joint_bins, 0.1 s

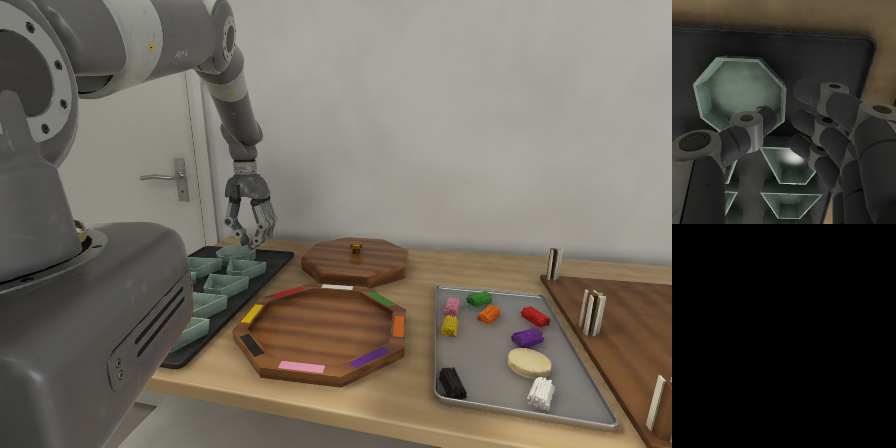R joints 7 69 14 50 -35 73 90, 798 -7 892, 0 0 -100, -26 -96 0, 13, tips 0 -19 176, 30 17 178, 0 17 178, -30 17 178. Torso joints 832. Base. Camera -155 -222 1193, 96 -1 -27, -2 -100 -2

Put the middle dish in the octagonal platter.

128 130 128 127 128 127 128 23 128 128 128 128 128 128 128 128 128 128 128 128 128 128 128 128
